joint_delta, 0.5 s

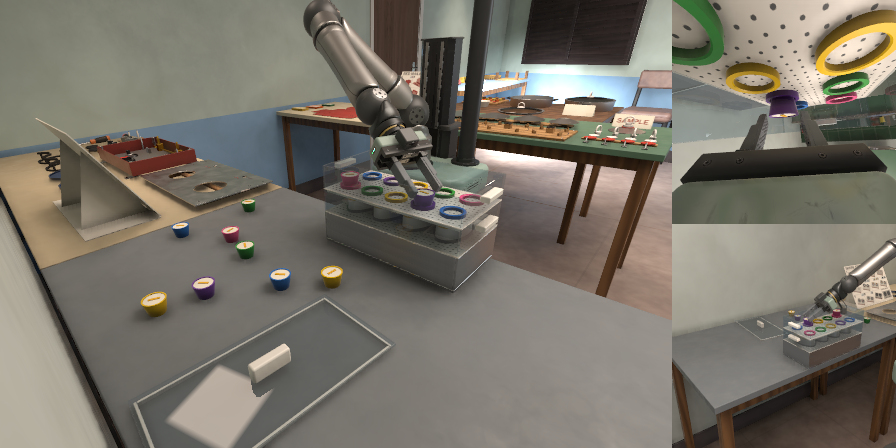R joints 36 45 73 125 30 0 96, 479 321 170, 28 77 -57, -94 34 0, 47. Torso joints 472. Base. Camera 1042 649 405, -64 -64 -43, -69 72 -4

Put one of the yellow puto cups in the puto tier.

R522405465419476598611508 B500500500
